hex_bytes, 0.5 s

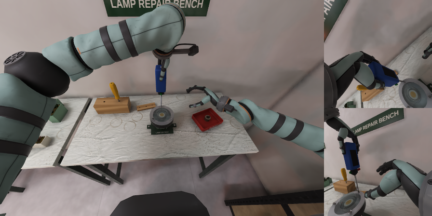R 128 337 362, -89 44 10, -7 -36 93, 63, tips 13 2 105, 18 77 105, 3 77 105. L 5 244 395, -2 100 -2, 15 -2 -99, 35, tips 2 -14 103, 19 -60 106, 5 -63 106. Base. Head -4 40. Camera 535, 1 75 67, 100 -1 0

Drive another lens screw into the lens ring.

80E7F47FC80080080037D8008008008008008008008008007FB8157EE8047F5821BE88A27F88057F980F7F47F18097F8800800800800800
